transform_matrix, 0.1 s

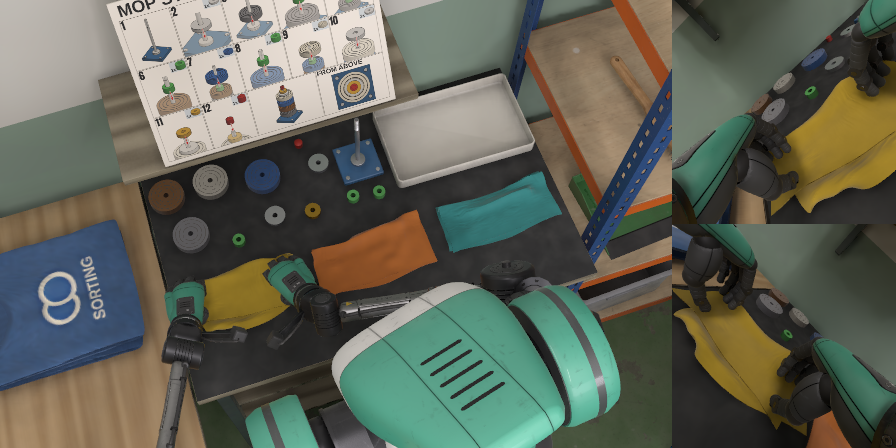R 442 105 21, 24 6 -97, 94 24 25, 26, tips 15 27 124, 21 68 125, 4 67 125, -12 68 121, -28 70 109. L 478 265 22, 23 -7 -97, -94 24 -24, 26, tips 15 -26 125, 21 -67 125, 4 -67 125, -13 -68 122, -28 -70 109. Base. Camera -193 180 1709, 39 -13 -91, -39 -92 -4
right matrix: -0.242 0.940 0.239 0.442 0.970 0.235 0.057 0.105 -0.003 0.246 -0.969 0.021; gripper: 0.026; thumb: 0.015 0.027 0.124; index: 0.021 0.068 0.125; middle: 0.004 0.067 0.125; ring: -0.012 0.068 0.121; little: -0.028 0.070 0.109
left matrix: -0.250 -0.941 0.231 0.478 -0.968 0.240 -0.068 0.265 0.009 -0.240 -0.971 0.022; gripper: 0.026; thumb: 0.015 -0.026 0.125; index: 0.021 -0.067 0.125; middle: 0.004 -0.067 0.125; ring: -0.013 -0.068 0.122; little: -0.028 -0.070 0.109
base: 0.000 0.000 0.000

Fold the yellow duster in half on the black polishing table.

right matrix: -0.242 0.940 0.240 0.443 0.970 0.235 0.057 0.104 -0.003 0.246 -0.969 0.020; thumb: 0.015 0.026 0.124; index: 0.021 0.068 0.126
left matrix: -0.250 -0.940 0.232 0.477 -0.968 0.240 -0.068 0.264 0.008 -0.241 -0.970 0.019; little: -0.028 -0.069 0.109
